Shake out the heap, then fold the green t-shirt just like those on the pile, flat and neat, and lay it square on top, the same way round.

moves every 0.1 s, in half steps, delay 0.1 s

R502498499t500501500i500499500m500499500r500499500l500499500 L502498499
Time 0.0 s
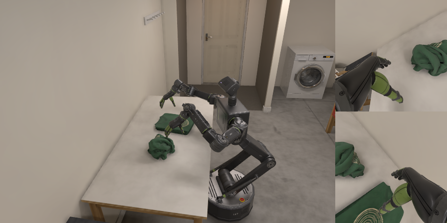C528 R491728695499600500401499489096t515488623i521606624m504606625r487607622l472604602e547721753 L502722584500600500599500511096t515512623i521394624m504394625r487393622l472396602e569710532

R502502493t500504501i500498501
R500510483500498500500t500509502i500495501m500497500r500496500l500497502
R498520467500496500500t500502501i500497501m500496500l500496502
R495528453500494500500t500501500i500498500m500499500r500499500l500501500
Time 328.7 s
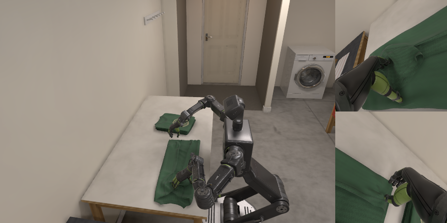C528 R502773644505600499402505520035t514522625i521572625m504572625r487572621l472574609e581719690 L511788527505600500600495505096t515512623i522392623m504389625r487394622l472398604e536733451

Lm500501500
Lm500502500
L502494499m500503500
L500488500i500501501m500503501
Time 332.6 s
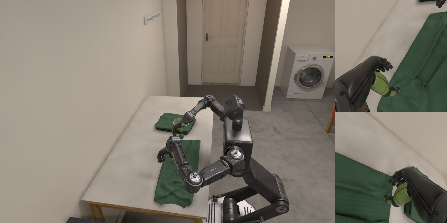C528 R510770639505600498409505540039t515520625i521573626m504574625r487574622l472576610e579717689 L487756551510599492577487437062t515489625i521413626m504412625r488410622l472410609e522721467

R533488474500528500500 L493502554503530503500t500505499i500499500m500501500
R532490473500530500500t500498500i500502500m500501500r500502500 L493502554503532501500t500503500i500499500m500500499r500503500l500502500
R528492472502530499500r500501500 L494502556501532504500t500494500i500504500m500502500e481498544
R525494471501528497500i500502500m500502500r500501500l500501500e457482472 L496502555501530504500t500498500i500503500m500503500r500502500l500502500
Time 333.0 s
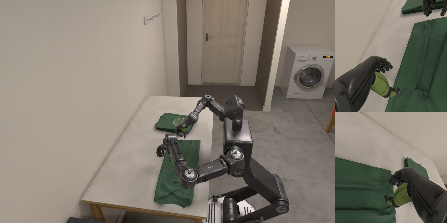C528 R517767634504600497420505559042t515518625i521575626m504575626r487576622l472578610e574715686 L485757564507599492560489421064t515493625i521413626m504413625r488413622l472411609e517722476

R525494469500528500500t500499500i500501500r500501500e459480473 L495502553503530501500t500491499i500503500
R523494470500528500500t500498500i500501500m500502500r500502500l500502500e460478468 L495504553503530501500t500502500i500499500m500500501r500501500l500501500
R520500469500526500500r500501500e464470467 L497508553503530501500t500502500i500501500m500501500r500501500
R517498468500526500500i500501500r500501500l500502500e464464462 L497506553503530501500t500503500r500501500l500501500
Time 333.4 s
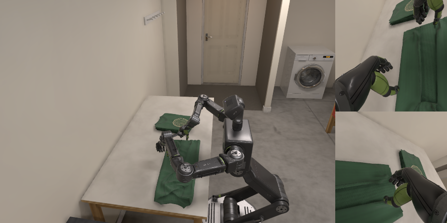C528 R522767627504600496434505575045t515517625i521577626m504577626r487577621l472579610e565711680 L484758576504600491540491409056t515487624i521416626m504415625r488415622l472413609e513722487

R519500467500524500500i500501500r500501500e464464458 L497508553503530501500r500501500
R517500468500524500500t500499500i500502500m500501500r500502500e468462457 L495510553503530501500i500499500r500501500l500501500
R517502466500524500500e469464454 L495516553503530501500t500495500i500502500m500502500
R517504466500524500500t500498500i500502500m500502500l500501500e471468451 L497518553503530501500t500499500i501500500m500501500r500501500
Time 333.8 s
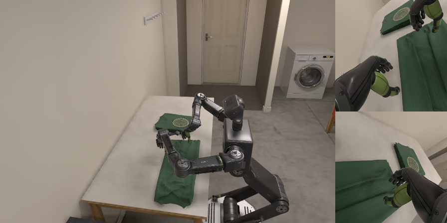C528 R525767620503600496450505586047t515516625i521578626m504578626r487579621l472581610e557702671 L482760588501600492518492402058t515490624i520416626m504416625r488416622l472414609e510724499

R516504464500524500500r500501500e472468449 L497518553503530501500t500495500i500502500m500501500
R515506462500526500500t500498500r500501500l500502500e472466444 L496520551502530499500t500500499i500500499r500501500l500501500
R513508463500526500500i500501500r500501500e474470444 L496522551502532499500t500501500i500501500m500501500
R512508463500524500500i500501500m501501500r500501500e479472446 L496522551503530501500t500502500i500501500r500501500
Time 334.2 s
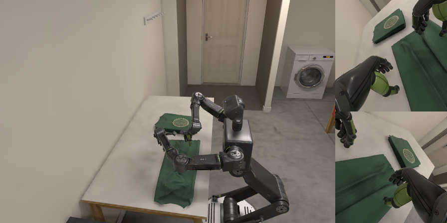C528 R529768613502600495467505594051t515514625i521580626m503580626r487580621l472582610e551695659 L481765600500600493495493400053t515486624i521418625m504417625r488417622l472415609e510728513

R510508466500520500500r500501500e484474448 L496522546503528501500
R509508469500518500500t501499500i500501500m500501500r500501500l500501500e486478454 L496518540501524502500
R506506476498514501500e491486465 L499514530501518502500
R504504483498510501500 L499508520501512502500
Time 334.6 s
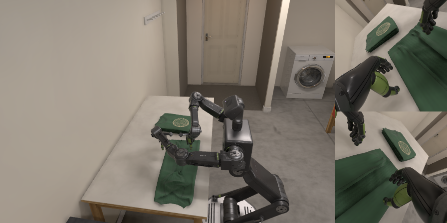C528 R530771605501600495484505599053t515513625i521581626m504581626r487581621l472583610e547689648 L480770611499600495474495404054t515488624i521419625m504418625r488418622l472416609e512729529

L499504509
hold
R501498497
L503496497
